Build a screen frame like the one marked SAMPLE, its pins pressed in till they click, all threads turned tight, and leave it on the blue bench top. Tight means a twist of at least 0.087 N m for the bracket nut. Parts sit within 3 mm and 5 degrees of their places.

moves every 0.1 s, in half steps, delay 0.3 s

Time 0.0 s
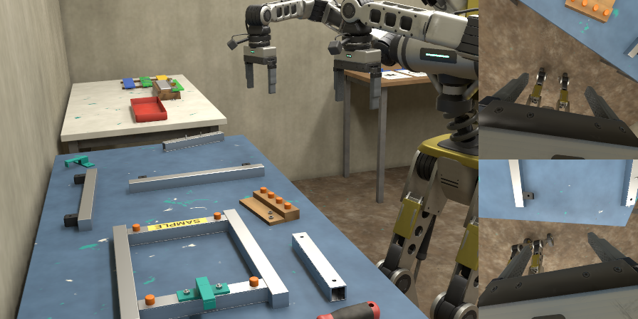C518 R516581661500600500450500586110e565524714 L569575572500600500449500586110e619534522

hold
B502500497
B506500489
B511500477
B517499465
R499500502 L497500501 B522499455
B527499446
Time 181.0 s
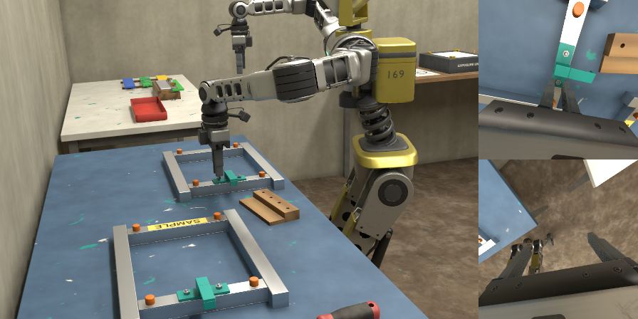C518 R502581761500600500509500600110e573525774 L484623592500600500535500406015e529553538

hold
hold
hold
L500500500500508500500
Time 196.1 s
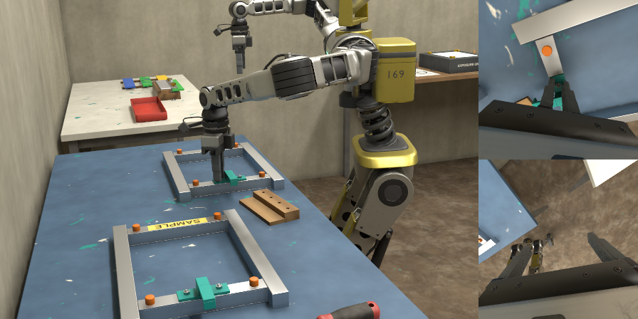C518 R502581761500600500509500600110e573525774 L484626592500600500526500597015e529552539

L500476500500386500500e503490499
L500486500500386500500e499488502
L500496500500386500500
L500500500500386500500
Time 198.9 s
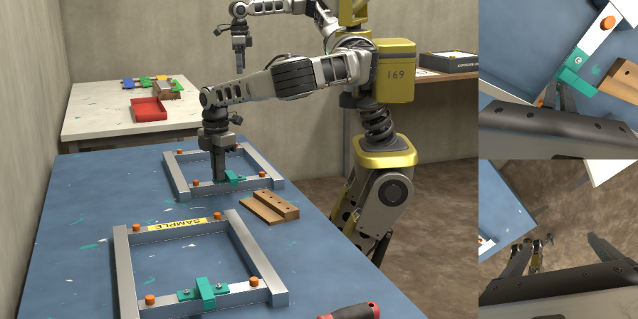C518 R502581761500600500509500600110e573525774 L484626592500600500542500409009e529552539

L500500500500614500500
L500500500500614500500
L500500500500614500500e500496500
L500498500500614500500
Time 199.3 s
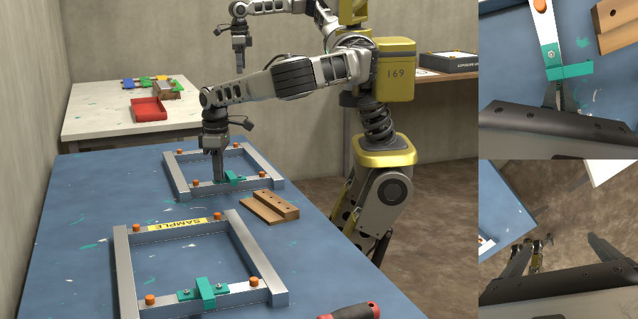C518 R502581761500600500509500600110e573525774 L484626592500600500461500408009e528552539

L500498500500614500500
L500500500500614500500
L500500500500614500500e499494502
L500500500500614500500
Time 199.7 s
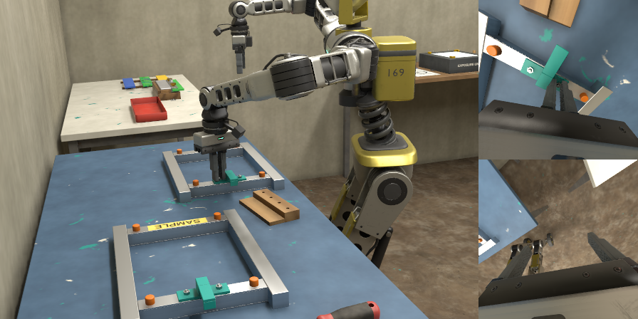C518 R502581761500600500509500600110e573524774 L484626592500600500405500467009e528552539

L500500500500614500500
L500500500500614500500
L500498500500614500500
L500498500500614500500e500494500
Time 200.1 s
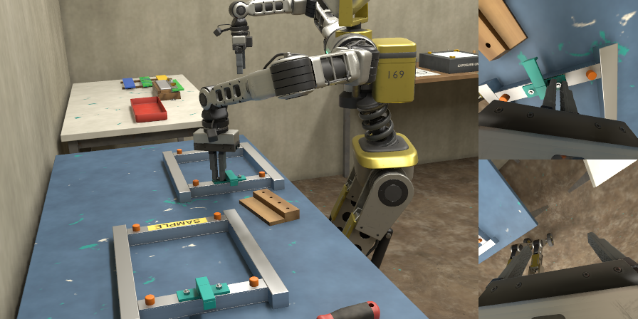C518 R502581761500600500509500600110e573525774 L484626592500600500408500539009e528551539

L500500500500614500500
L500500500500614500500
L500500500500606500500
L500498500500568500500
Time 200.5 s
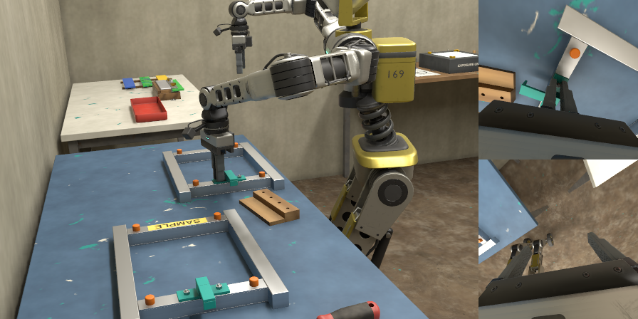C518 R502581761500600500509500600110e573525774 L484626592500600500467500594009e528552539

L500498500500526500500
hold
hold
L500500500500500500500
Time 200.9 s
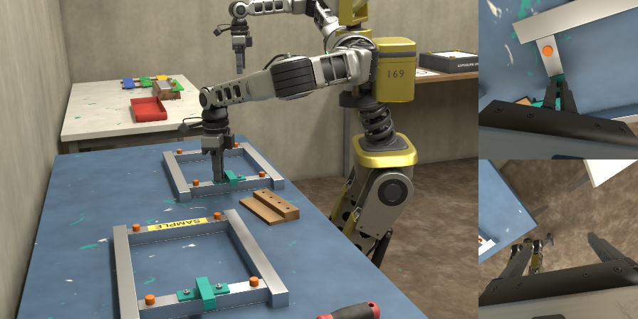C518 R502581761500600500509500600110e573525774 L484626592500600500528500596009e528552539

hold
L500498500500500500510
L500498500500500500506
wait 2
L500496500500474500500
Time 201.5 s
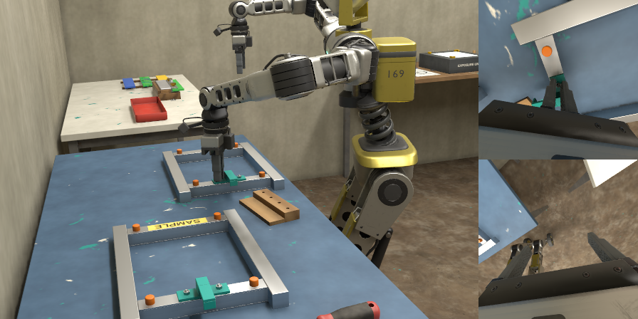C518 R502581761500600500509500600110e573525774 L484626592500600500528500596019e528552539

L500486500500430500500e503488499
L500478500500398500500
L500474500500388500500
L500480500500386500500
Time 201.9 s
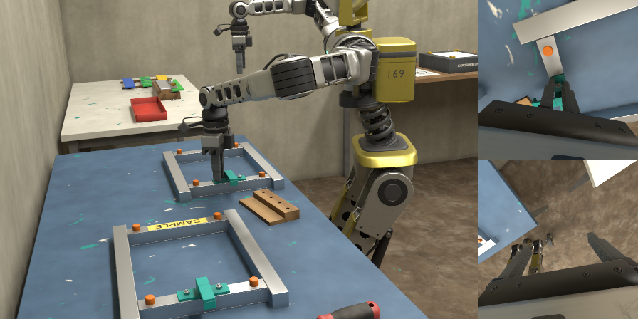C518 R502581761500600500509500600110e573525774 L484625592500600500522500598015e528552539

L500490500500386500500
L500500500500386500500e500494500
L500502500500386500500
L500500500500386500500
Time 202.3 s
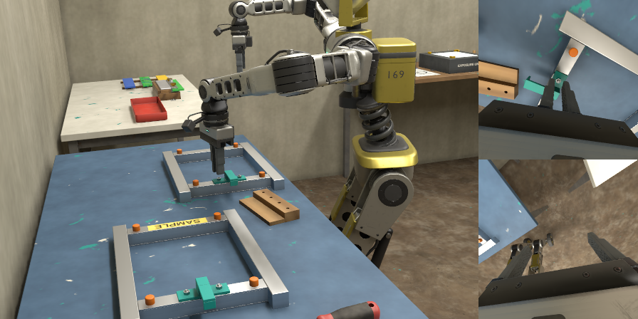C518 R502581761500600500509500600110e573525774 L484620592500600500438500578015e529550538

L500500500500386500500
L500500500500386500500
L500500500500386500500e500496500
L500500500500386500500
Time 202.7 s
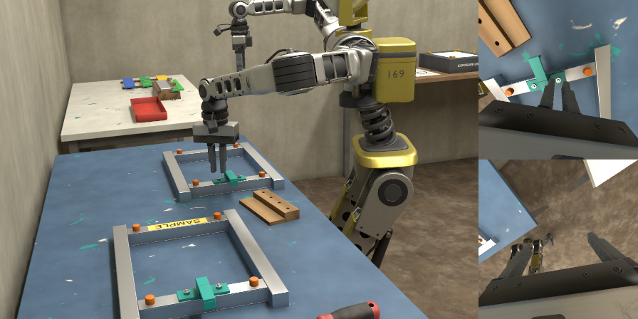C518 R502581761500600500509500600110e573525774 L484621592500600500400500506015e529550538

L500500500500386500500
L500500500500386500500
L500500500500386500500e500496500
L500504500500386500500
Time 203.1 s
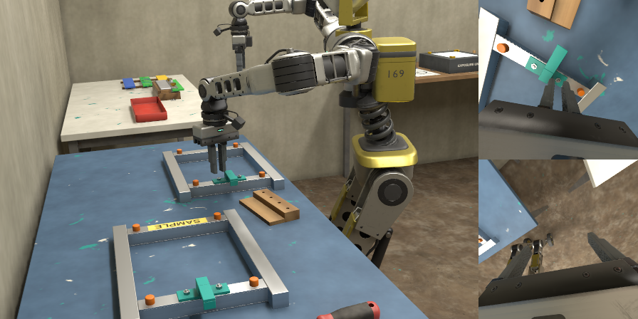C518 R502581761500600500509500600110e573525774 L484621592500600500428500430015e529550538

L500514500500386500500
L500524500500386500500
L500526500500386500500e497508501
L500518500499410502500e497502503
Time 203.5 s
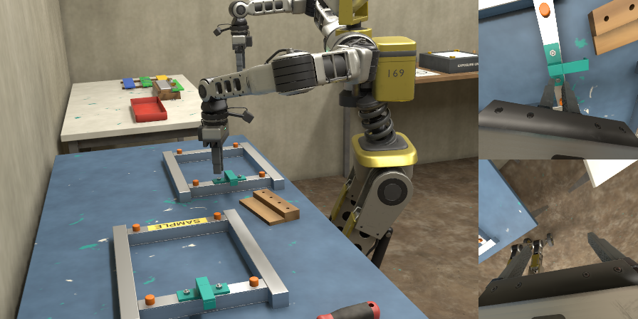C518 R502581761500600500509500600110e573524774 L484621592500600500504500400015e529550538

L500510500500456500500
L499502502500488500485
hold
hold
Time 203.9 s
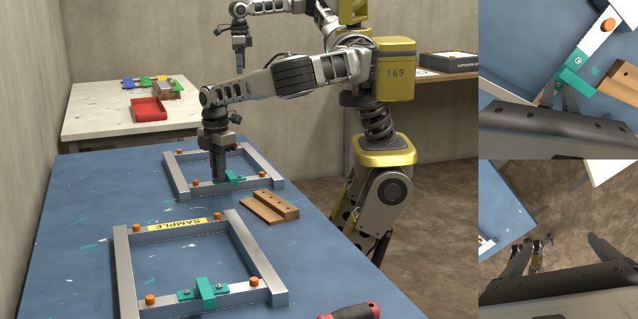C518 R502581761500600500509500600110e573525774 L484626592500600500565500424015e528551539

hold
L500500500500526500500
L500500500500570500500
L500500500500602500500
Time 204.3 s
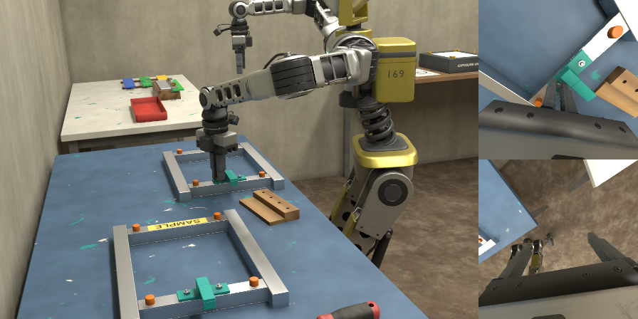C518 R502581761500600500509500600110e573525774 L484626592500600500569500428009e528551539

L500500500500612500500e500496500
L500500500500614500500
L500500500500614500500
L500500500500614500500
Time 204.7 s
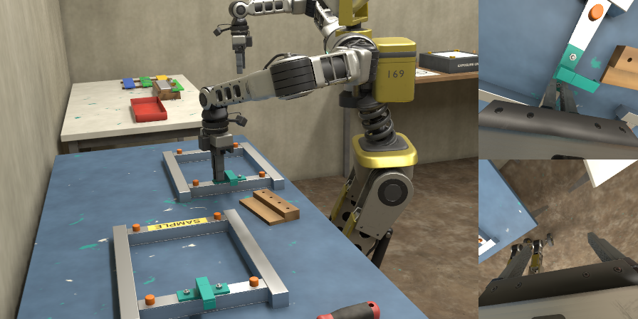C518 R502581761500600500509500600110e573525774 L484626592500600500522500403009e528551539

L500500500500614500500e500498500
L500500500500614500500
L500500500500614500500
L501500498500614500500e499494502
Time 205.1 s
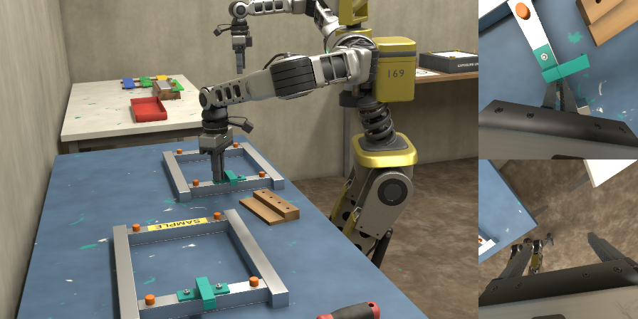C518 R502581761500600500509500600110e573525774 L484626592500600500443500418009e528551539

L501500498500614500500
L500500500499614502500
L500500500500614500500
L500500500500614500500
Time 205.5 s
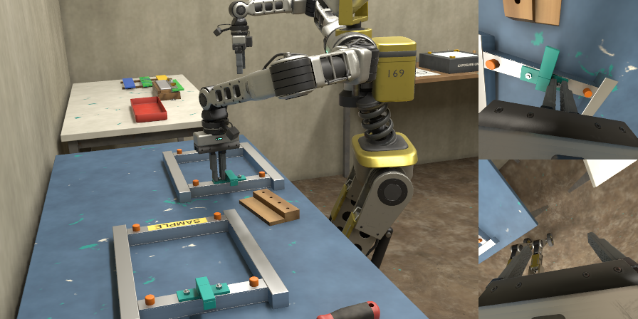C518 R502581761500600500509500600110e573525774 L484626592500600500401500488009e528551539

L500500500500614500500e500496500
L500500500500614500500
L500500500500614500500
L500500500500614500500
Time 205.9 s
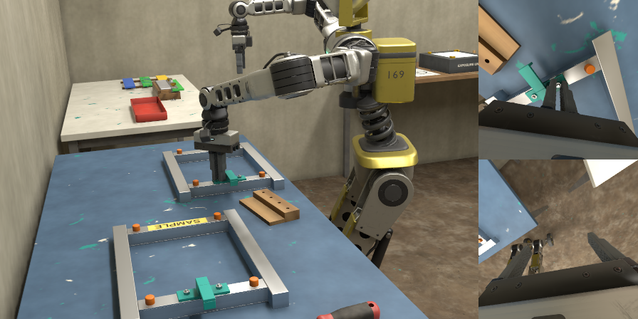C518 R502581761500600500509500600110e573525774 L484626592500600500424500565009e528551539

L500500500500614500500e500496500
L500500500500590500500
L500500500500546500500
hold
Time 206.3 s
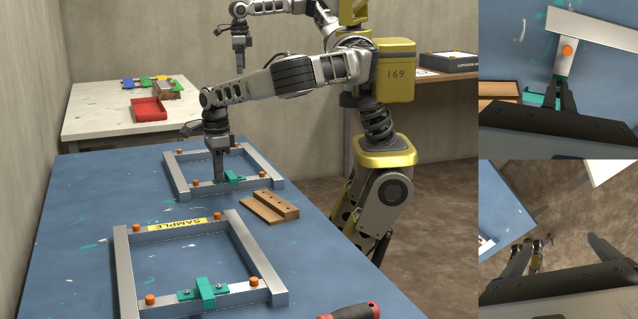C518 R502581761500600500509500600110e573525774 L484626592500600500488500599009e528551539

hold
L500500500500498500510
L500500500500500500506
hold
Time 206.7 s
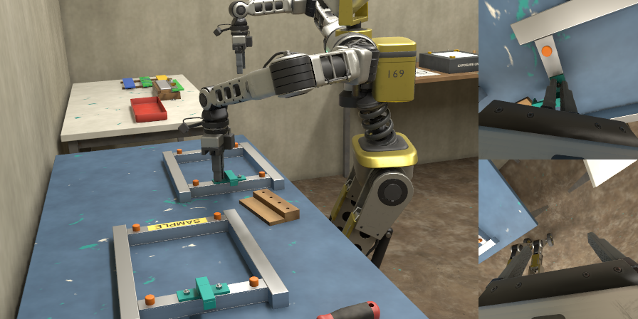C518 R502581761500600500509500600110e573525774 L484626592500600500529500596009e528551539

hold
hold
hold
hold
hold
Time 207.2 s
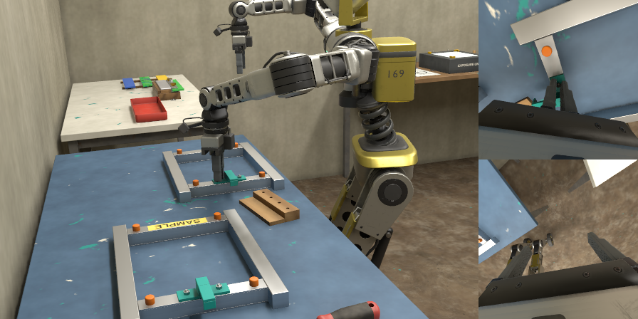C518 R502581761500600500509500600110e573525774 L484626592500600500529500596009e528551539

L500498500500492500500
L500488500500452500500
L500478500500412500500
L500476500500390500500e506488496
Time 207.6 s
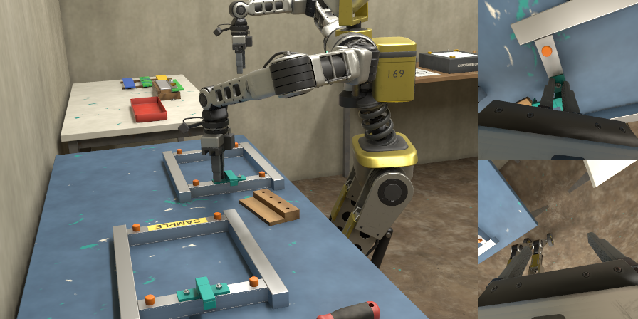C518 R502581761500600500509500600110e573525774 L484626592500600500526500596015e528551539

L500478500500386500500e503488499
L499484502500386500500e503490499
L500494500500386500500
L498500499500386500500
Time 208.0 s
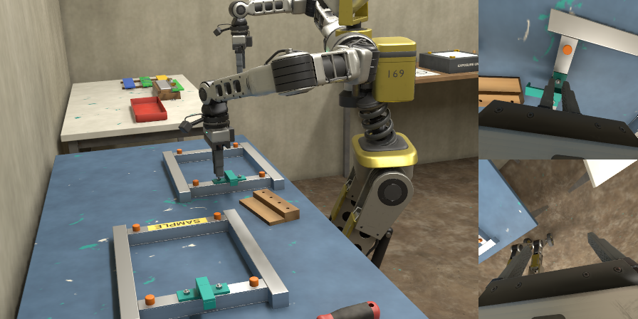C518 R502581761500600500509500600110e573525774 L484622592500600500465500594015e529550539

L500500500500386500500
L500500500500386500500
L500500500500386500500e500496500
L500500500500386500500
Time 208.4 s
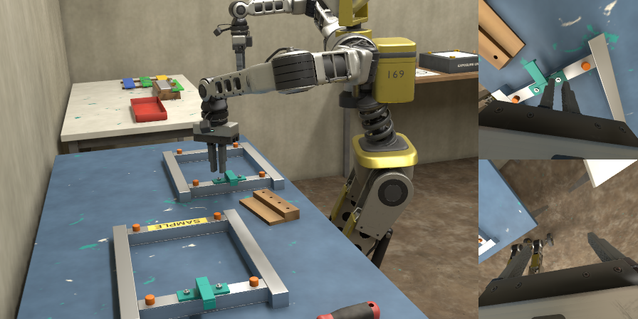C518 R502581761500600500509500600110e573525774 L484621592500600500407500537015e529549539

L500500500500386500500
L500502500500386500500
L500500500500386500500e500496500
L500500500500386500500
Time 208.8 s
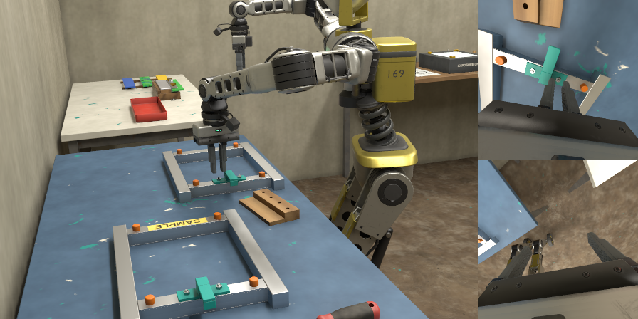C518 R502581761500600500509500600110e573525774 L484621592500600500416500446015e529549538

L500502500500386500500
L500512500500386500500
L500520500500386500500e497500503
L500524500500386500500
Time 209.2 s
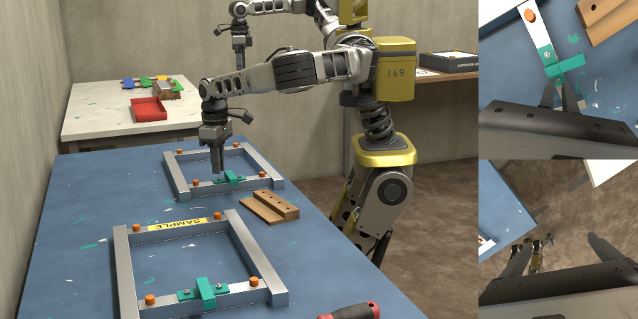C518 R502581761500600500509500600110e573524774 L484621592500600500483500401015e529549538

L500522500500394500500
L500514500500432500500
L500506500500474500485
hold
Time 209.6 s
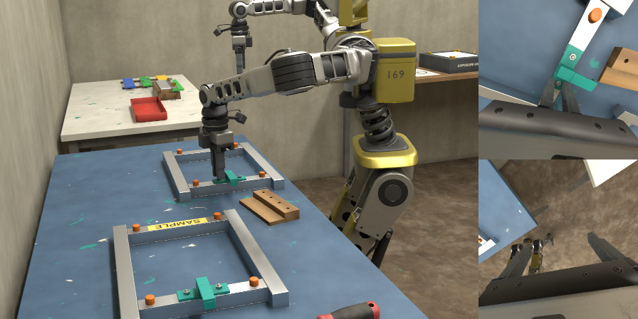C518 R502581761500600500509500600110e573525774 L484625592500600500553500415015e529549539

hold
hold
L500500500500508500500
L500500500500546500500
L500500500500586500500
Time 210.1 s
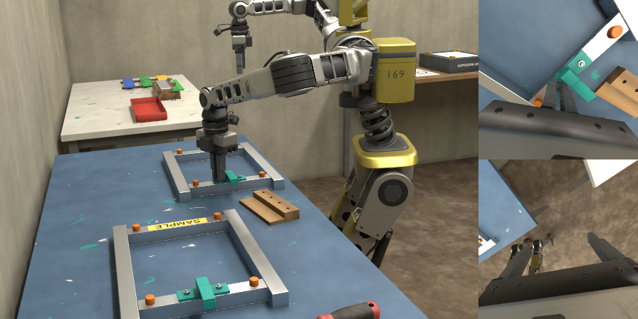C518 R502581761500600500509500600110e573525774 L484626592500600500569500428009e528550539

L500500500500606500500
L500500500500610500500e500494500
L500500500500610500500
L500500500500610500500
